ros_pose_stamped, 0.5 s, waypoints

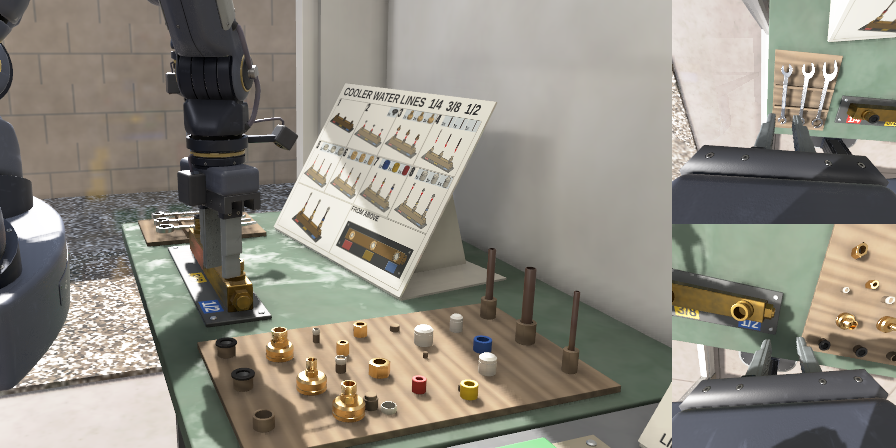R 351 -34 868, 0 0 -100, 29 -96 0, 36. L 409 492 950, 0 0 -100, 0 -100 0, 24. Base. Camera 195 -843 1131, 34 91 -26, 94 -35 1
right_pose: {position: {x: 0.3511, y: -0.0340, z: 0.8683}, orientation: {x: -0.989, y: -0.145, z: -0.001, w: 0.002}}
right_gripper: {position: 0.0361}
left_pose: {position: {x: 0.4087, y: 0.4922, z: 0.9502}, orientation: {x: 1.000, y: 0.000, z: -0.002, w: 0.002}}
left_gripper: {position: 0.0237}
base: {forward: 0.0000, left: 0.0000, turn_left: 0.000}

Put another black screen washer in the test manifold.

right_pose: {position: {x: 0.3358, y: -0.1985, z: 0.8430}, orientation: {x: -0.987, y: -0.161, z: 0.001, w: 0.002}}
left_pose: {position: {x: 0.4086, y: 0.4913, z: 0.9507}, orientation: {x: 1.000, y: 0.000, z: -0.002, w: 0.001}}
base: {forward: 0.0000, left: -0.0001, turn_left: 0.000}
